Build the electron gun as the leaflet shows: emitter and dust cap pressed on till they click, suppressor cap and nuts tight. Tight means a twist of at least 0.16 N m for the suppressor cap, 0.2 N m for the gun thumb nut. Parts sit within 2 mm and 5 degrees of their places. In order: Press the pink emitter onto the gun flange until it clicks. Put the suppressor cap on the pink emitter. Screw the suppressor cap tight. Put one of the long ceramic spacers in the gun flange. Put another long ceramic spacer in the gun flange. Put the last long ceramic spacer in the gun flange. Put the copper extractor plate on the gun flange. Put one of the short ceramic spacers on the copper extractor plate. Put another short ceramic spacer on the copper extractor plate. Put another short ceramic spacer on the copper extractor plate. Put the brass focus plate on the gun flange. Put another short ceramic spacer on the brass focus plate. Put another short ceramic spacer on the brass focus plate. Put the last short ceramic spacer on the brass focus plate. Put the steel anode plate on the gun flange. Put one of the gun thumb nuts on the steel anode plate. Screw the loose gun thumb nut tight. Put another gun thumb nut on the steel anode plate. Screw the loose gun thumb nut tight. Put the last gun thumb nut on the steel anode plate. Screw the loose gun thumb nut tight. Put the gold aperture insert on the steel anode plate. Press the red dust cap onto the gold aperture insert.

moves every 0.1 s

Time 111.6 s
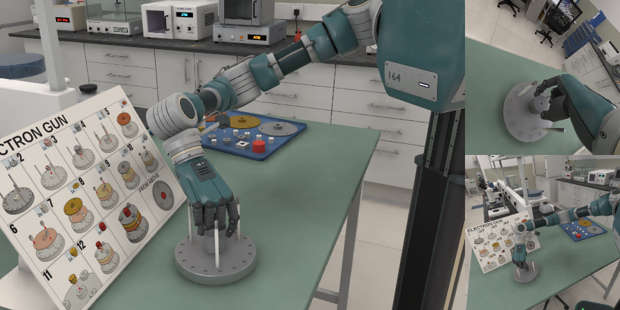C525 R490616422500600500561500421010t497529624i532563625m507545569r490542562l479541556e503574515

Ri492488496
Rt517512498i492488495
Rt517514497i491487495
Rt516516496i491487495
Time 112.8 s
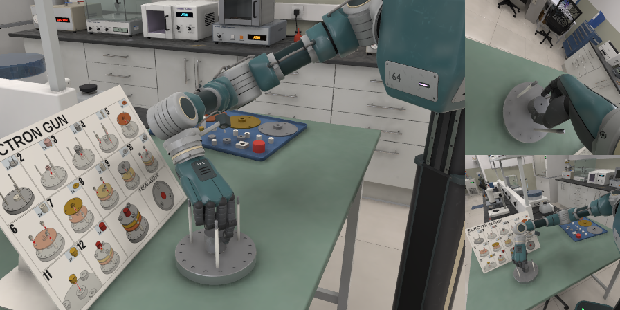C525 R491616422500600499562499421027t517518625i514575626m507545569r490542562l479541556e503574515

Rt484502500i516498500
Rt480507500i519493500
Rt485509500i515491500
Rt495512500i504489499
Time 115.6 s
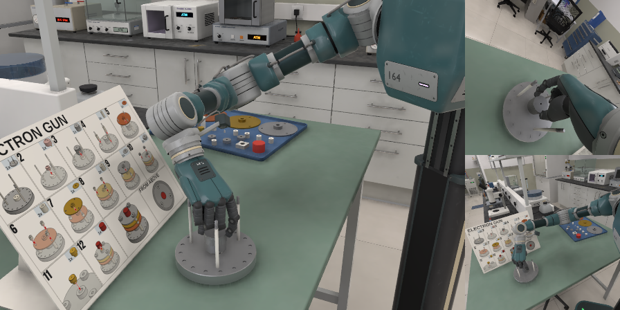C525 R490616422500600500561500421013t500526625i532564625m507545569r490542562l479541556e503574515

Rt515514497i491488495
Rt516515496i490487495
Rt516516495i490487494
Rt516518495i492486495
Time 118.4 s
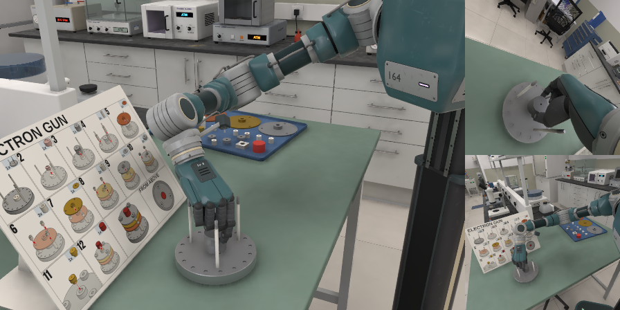C525 R491616422500600500562500421023t518520625i514572625m507545569r490542562l479541556e503574514

Rt498496500i500505500
Rt493498500i506503500
Rt485501500i514499500
Rt480507500i519494500
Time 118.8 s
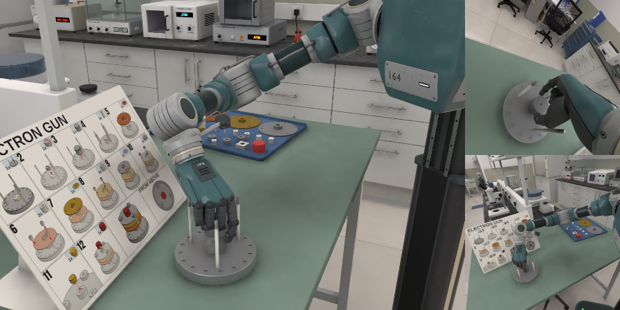C525 R491616422500600500561500421027t507518624i524575626m507545569r490542562l479541556e503574515

Rt483509500i517492500
Rt493511500i506490499
Rt505515499i496486497
Rt513519498i490482495
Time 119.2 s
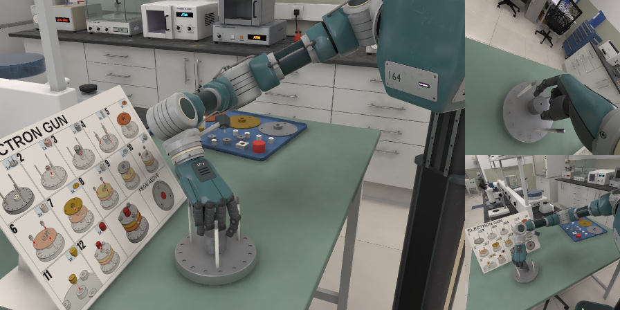C525 R490616422500600500561500421011t497528625i533563625m507545569r490542562l479541556e503574515

Rt516513499
Ri492487496
Rt516512499i492488496
Rt516514497i491488495
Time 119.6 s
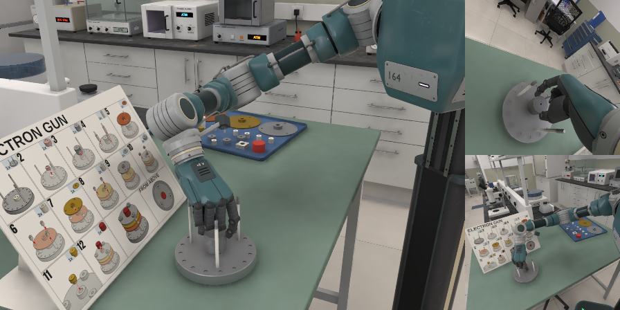C525 R491616422500600500561500421014t500526625i530564625m507545569r490542562l479541556e503574514

Rt517515496i491487495
Rt517516496i490487495
Rt516518495i491485495
Rt515519495i493484495
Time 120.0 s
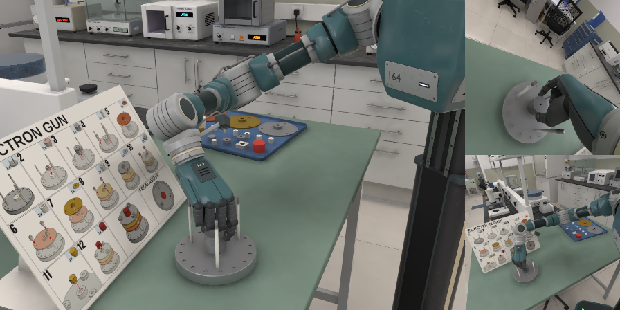C525 R491616422500600500562499421021t510521625i519570625m507545569r490542562l479541556e503574514

Rt513521494i496483495
Rt506501499i496502500
Rt503498499i498504500
Rt501496499i499505500
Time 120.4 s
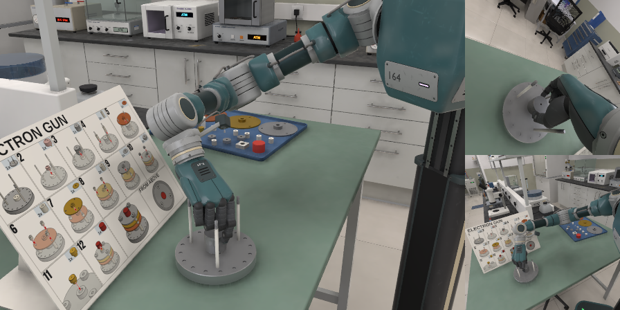C525 R491616422500600499562499421025t517520624i514574625m507545569r490542562l479541556e503574515

Rt497497500i503503500
Rt489499500i511501500
Rt482504500i518496500
Rt480509500i518492500
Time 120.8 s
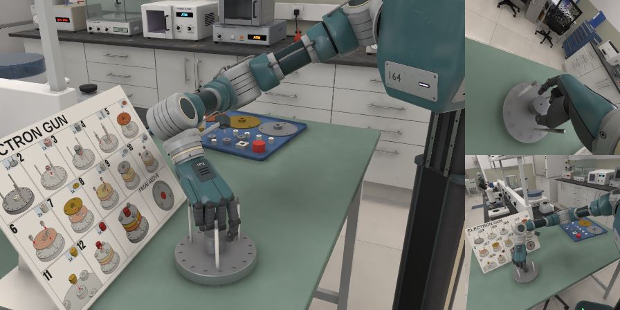C525 R491616422500600500561500421025t503519624i528574626m507545569r490542562l479541556e503574515

Rt489510500i511490499
Rt500514500i500487499
Rt511518499i492483496
Rt513519498i490483495
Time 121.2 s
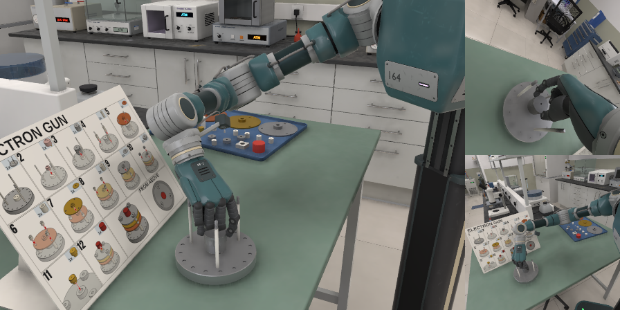C525 R490616422500600500561500421011t497528625i533563625m507545569r490542562l479541556e503574515

Rt516513499i492488496
Ri492488496
Rt517513498i491488495
Rt517515497i491488495
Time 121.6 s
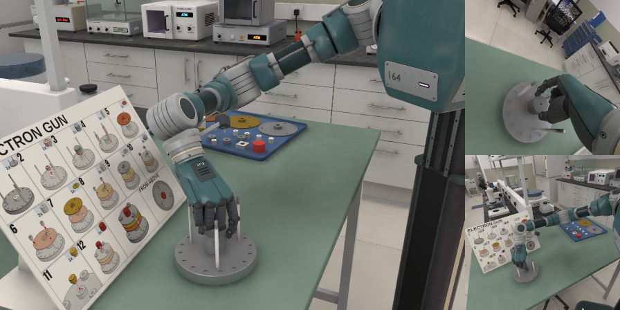C525 R491616422500600500562500421016t502525625i529565625m507545569r490542562l479541556e503574514

Rt516516496i490487495
Rt516518495i491486495
Rt514519494i492484495
Rt513520494
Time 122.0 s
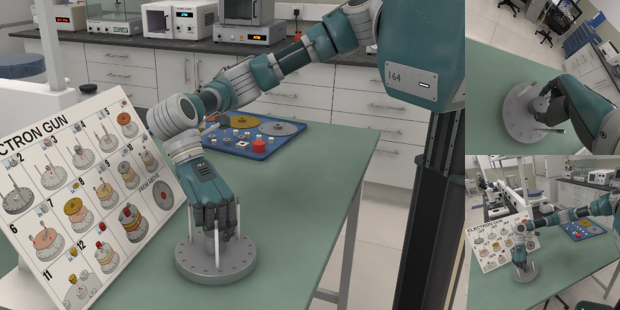C525 R491616422500600500562500421021t513521625i518570625m507545569r490542562l479541556e503574514

Rt510521494i498483495
Rt502499499i497503500
Rt500496499i498506500
Rt497496500i500506500
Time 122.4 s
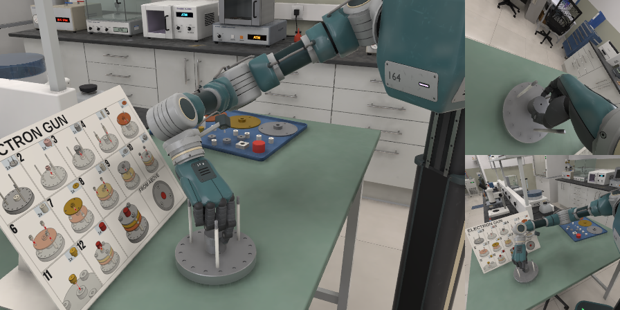C525 R491616422500600499562499421026t518519624i514574625m507545569r490542562l479541556e503574515

Rt491498500i508503500
Rt484502500i516498500
Rt480507500i519493500
Rt485510500i514491500
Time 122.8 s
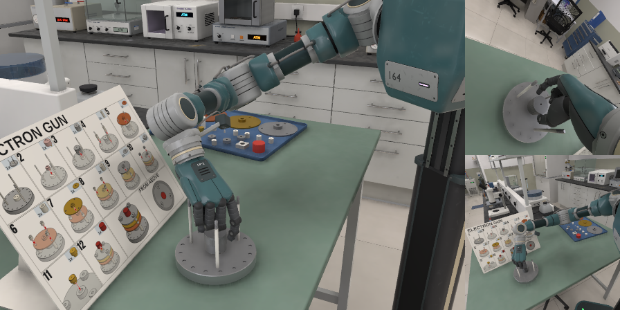C525 R491616422500600500561500421023t499521625i532572626m507545569r490542562l479541556e503574514

Rt495512500i504489499
Rt508516499i495485497
Rt513519498i490482495
Rt516513499i492487496
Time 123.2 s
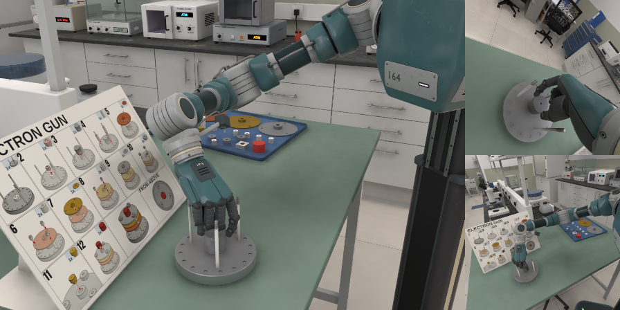C525 R490616422500600500561500421011t497528624i532563625m507545569r490542562l479541556e503574515

hold
R502500499t516513498i492488495
Rt516515497i491488495
Rt516516496i490488495
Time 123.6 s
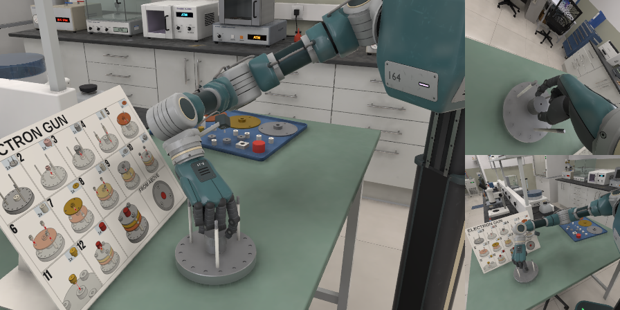C525 R491616422500600500562500421017t504523625i528566625m507545569r490542562l479541556e503574514

Rt516517495i491487495
Rt515519494i492485495
Rt513520494i494484495
Rt511521494i496483495
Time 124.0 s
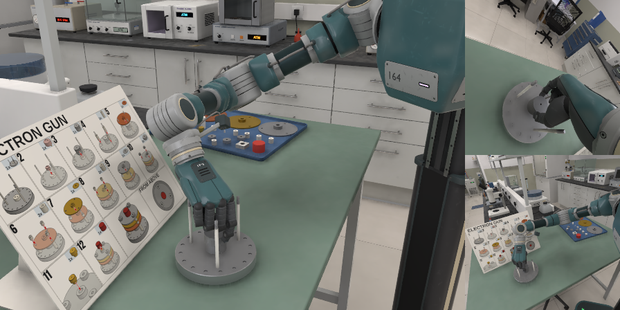C525 R491616422500600500562499421022t515521625i517570625m507545569r490542562l479541556e503574514

Rt503500499i496502500
Rt501497499i498505500
Rt499496500i498506500
Rt495498500i504504500
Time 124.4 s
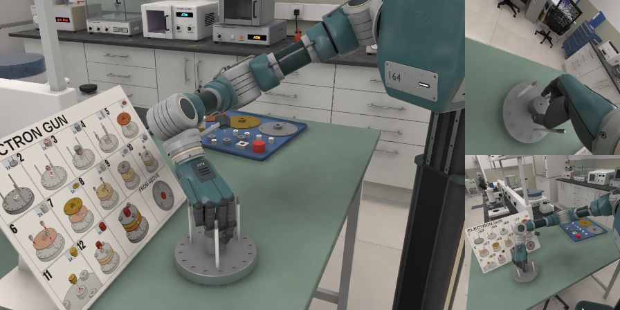C525 R491616422500600500562499421027t517518624i514575625m507545569r490542562l479541556e503574515

Rt487501500i512500500
Rt481506500i519495500
Rt482509500i518492500
Rt491510500i509490499
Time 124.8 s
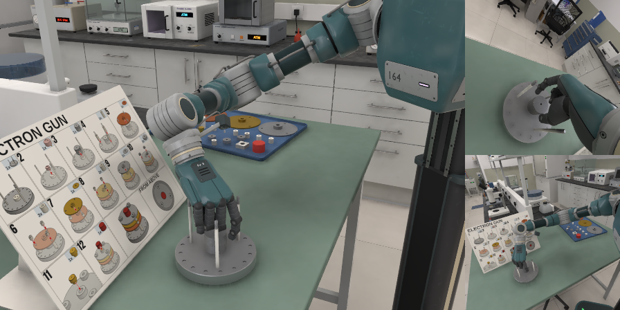C525 R491616422500600500561500421019t497523624i534570625m507545569r490542562l479541556e503574514

Rt503514500i498486498
Rt512518499i491482496
Rt516514500i491486497
Ri492488496
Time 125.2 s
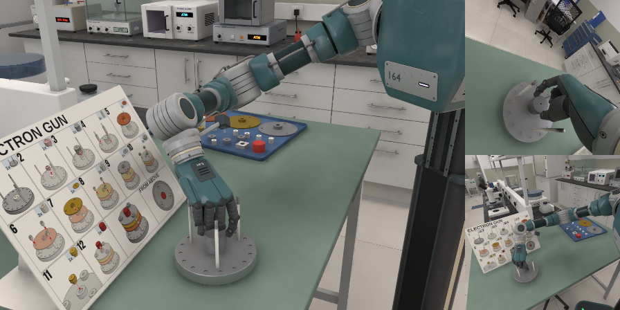C525 R490616422500600500561500421012t499527625i532563625m507545569r490542562l479541556e503574515

Rt515513499i491488496
Rt515514497i491487495
Rt516515496i491487495
Rt516517495i491487495
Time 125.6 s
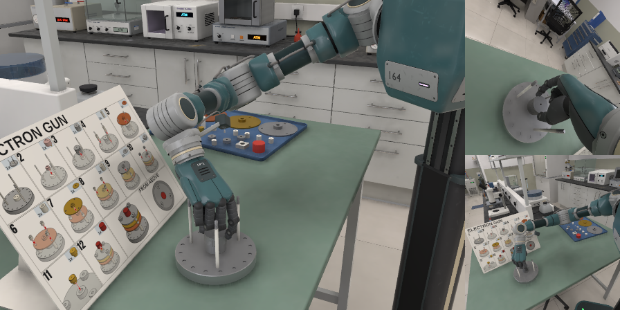C525 R491616422500600500562500421018t505523625i526567626m507545569r490542562l479541556e503574514

Rt515518495i491486495
Rt514520494
Ri495483495
Rt504501499i495502500
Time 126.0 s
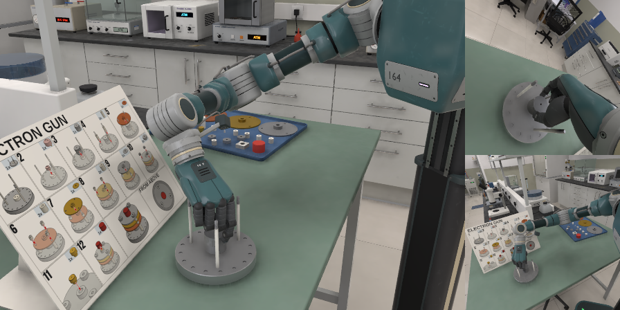C525 R491616422500600500562499421022t517521625i516570625m507545569r490542562l479541556e503574514

Rt502498499i497504500
Rt500496500i499506500
Rt498497500i502504500
Rt490499500i509501500
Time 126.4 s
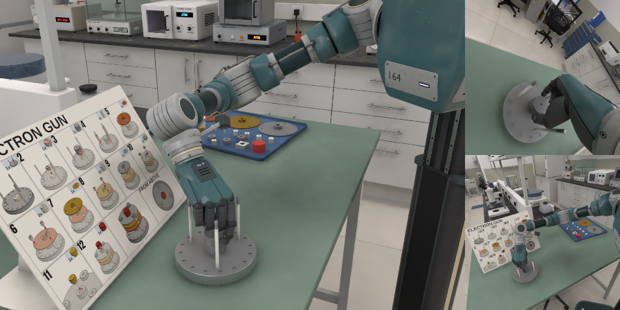C525 R491616422500600500561500421028t516518625i515576626m507545569r490542562l479541556e503574515

Rt482504500i516496500
Rt480508500i519492500
Rt487510500i513491500
Rt499513500i503488499
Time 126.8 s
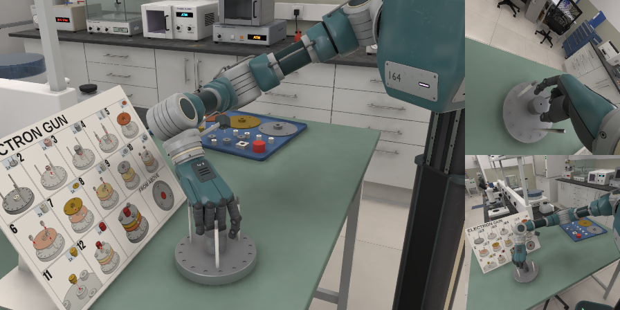C525 R491616422500600500561500421016t496525625i535568626m507545569r490542562l479541556e503574514

Rt509517499i493484496
Rt513519498i490482495
Rt515513499i491487496
Rt516512499
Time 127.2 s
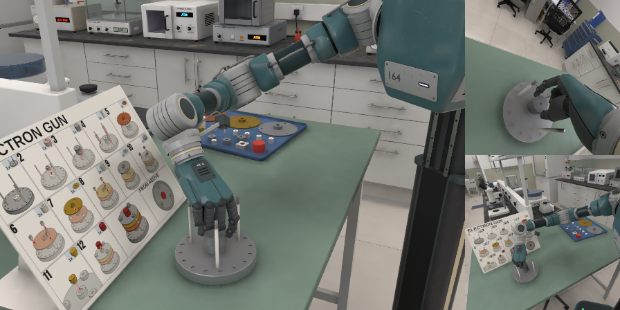C525 R490616422500600500561500421012t498528625i532564625m507545569r490542562l479541556e503574515

Rt516512498i491488495
Rt517514497i491487495
Rt517516496i491487494
Rt517517495i491486494
